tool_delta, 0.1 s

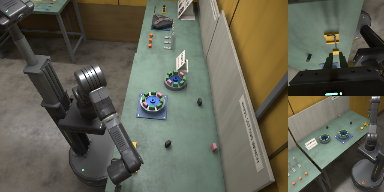R -86 957 365, 5 86 50, -99 -1 10, 20. Base. Camera 1949, 0 77 64, 100 0 0

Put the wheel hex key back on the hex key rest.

done
